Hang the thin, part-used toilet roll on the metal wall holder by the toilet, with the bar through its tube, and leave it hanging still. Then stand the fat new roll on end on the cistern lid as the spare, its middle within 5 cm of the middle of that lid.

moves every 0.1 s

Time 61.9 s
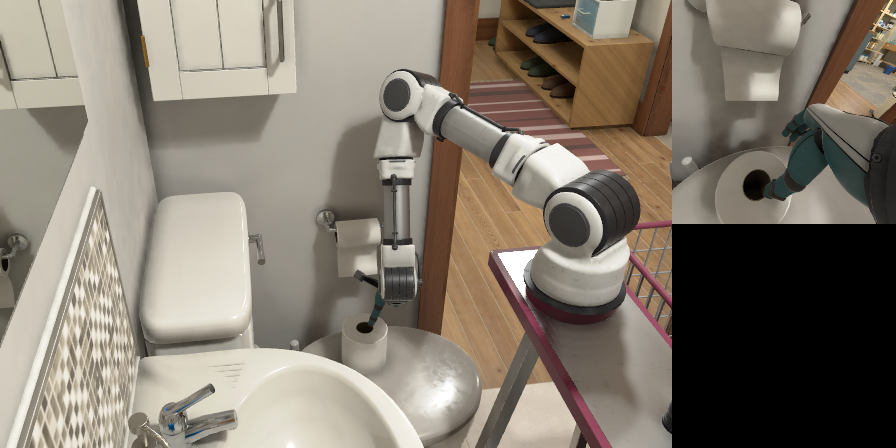C533 R525763554471595514542500591078t515500624i521593626m504593625r487594622e538631563

R490512505t500505500i500497500m500495500r500496500
R489517505t500505500i500497500
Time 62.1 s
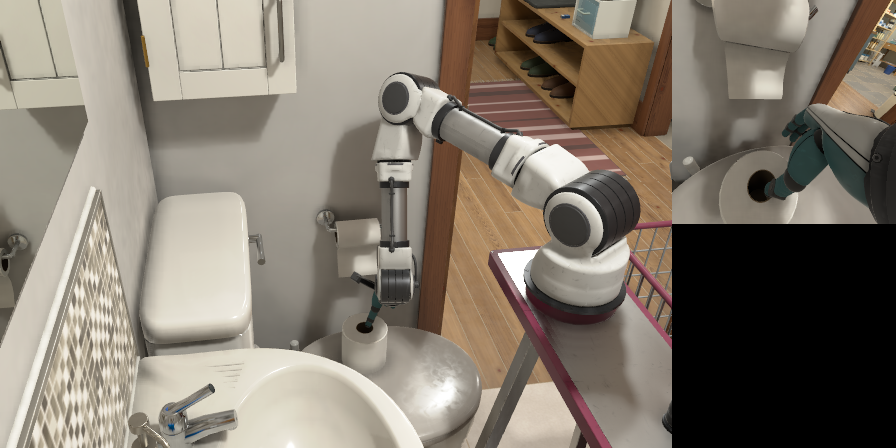C533 R523766555471595514542500591074t515503624i521592626m504591625r487592622e537633563

R492520504t500504500i500497500m500495500r500496500
R496519502i500497500r500497500
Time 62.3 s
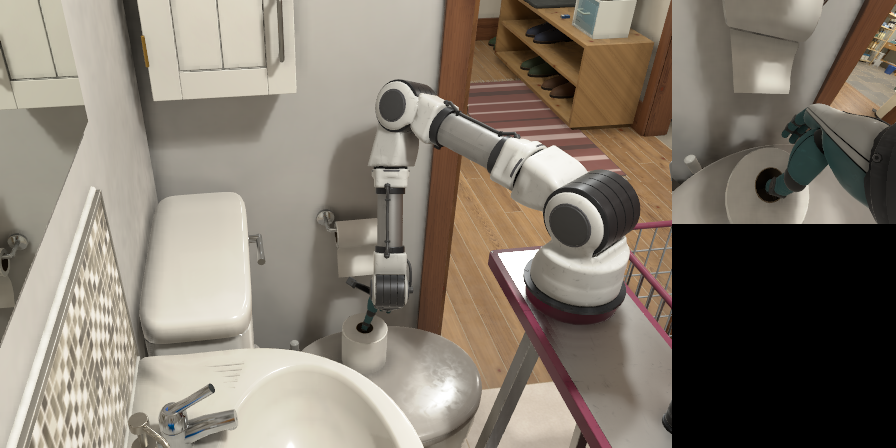C533 R521770556471595514542500591069t515505624i521590626m504588625r487590622e535637562

R499517500i500497500e500519502
R500513499500500501500t500503500i499500500
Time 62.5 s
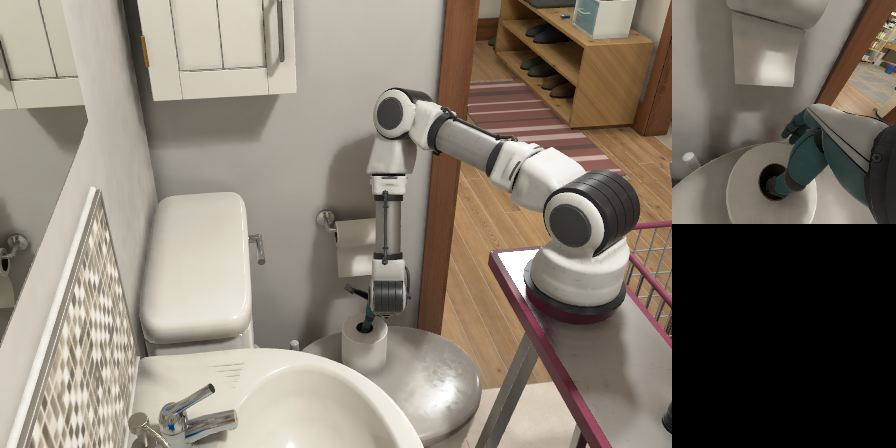C533 R520774556471595514542500591066t515506624i521588626m504587625r487588622e535641562

R501511499t501508500i500498500m500498500
R501506500t500502500i500500499m500499500
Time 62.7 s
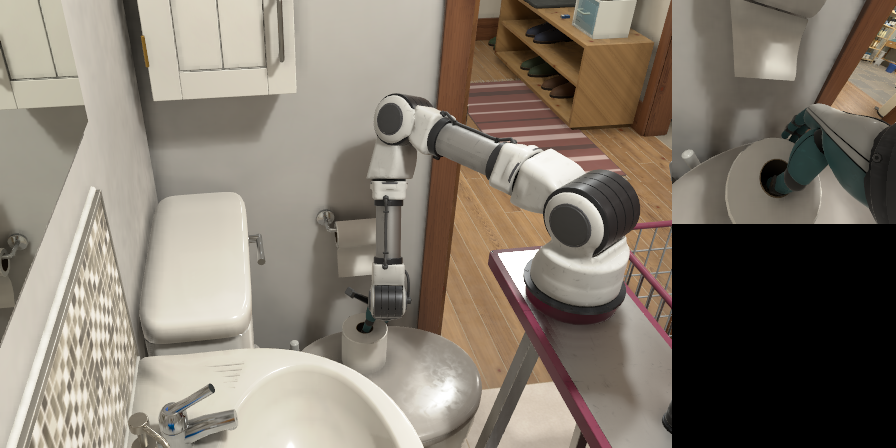C533 R520777556470595514542500591063t515509624i521588626m504586625r487588622e535644562

Rt500498500i500498500m500501500
Rm500501500
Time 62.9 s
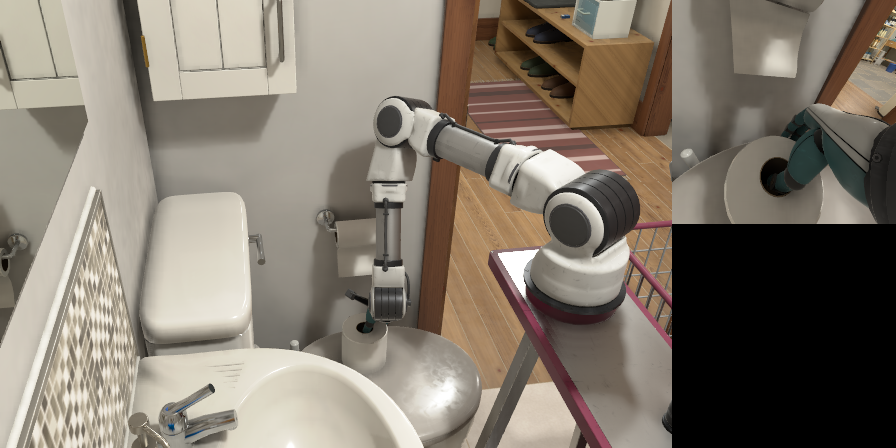C533 R521778556470595514542500591062t515509624i521587625m504586625r487588622e535645562

Ri500499500
hold
Rt500505500i500496500m500495500r500496500
Ri500495500
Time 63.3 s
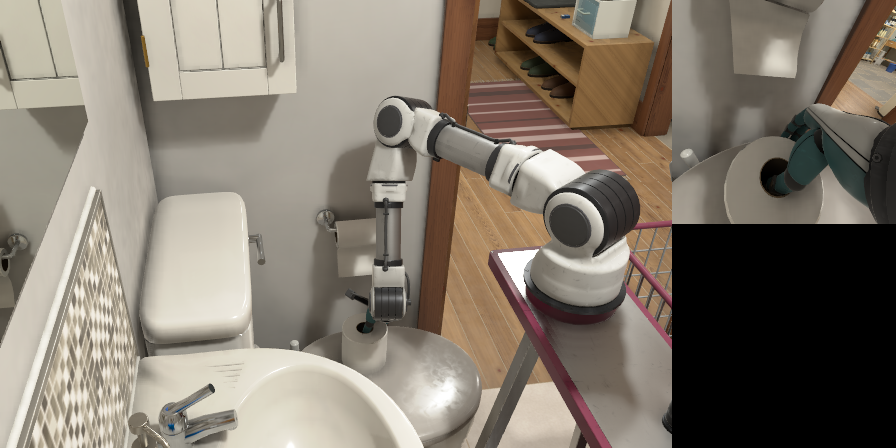C533 R521778556470595514542500591062t515508624i521586625m504586625r487587622e535645562

Ri500495500m500495500r500496500
Rt500504500i500495500m500495500r500495500
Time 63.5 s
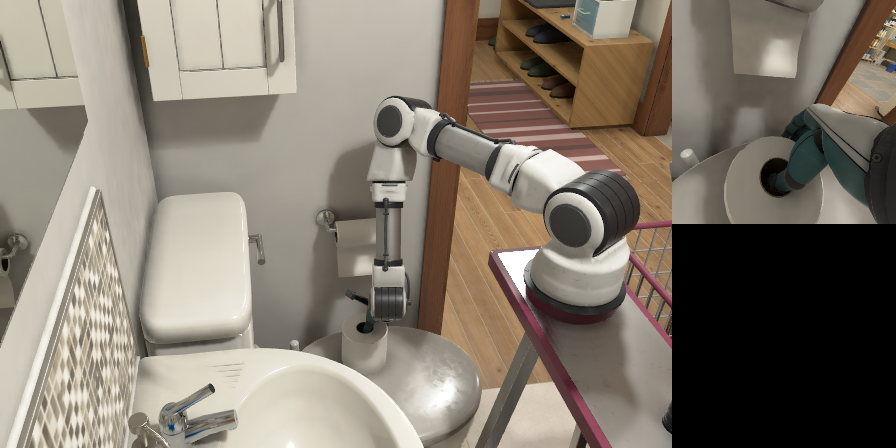C533 R521778556470595514542500591054t515512624i521582625m504582626r487584622e535645562

Rt500504500i500495500m500495500r500495500
Rt500504500i500495500m500495500r500495500
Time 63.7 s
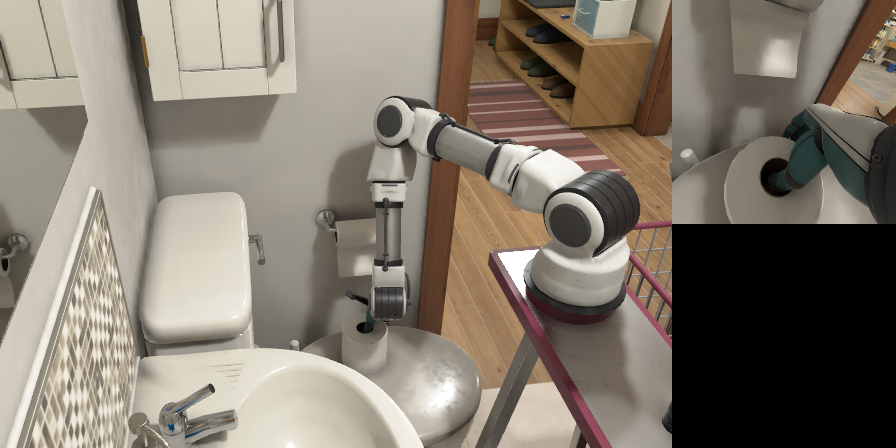C533 R521778556470595514542500591049t515514624i521579625m504579626r487581622e535645562

Rt500504500i500495500m500495500r500495500
Rt500504500i500495500m500495500r500494500
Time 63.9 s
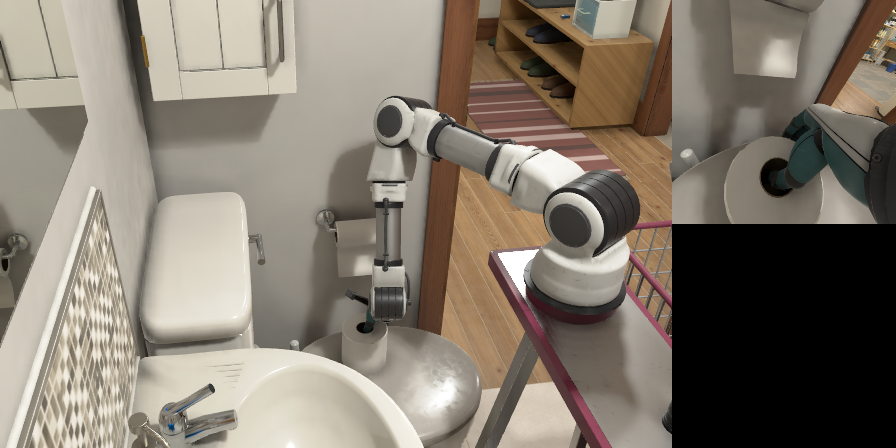C533 R521778556470595514542500591044t515516624i521576625m504576626r487578622e535645562

Rt500504500i500495500m500495500r500494500
Rt500504500i500495500m500495500r500494499
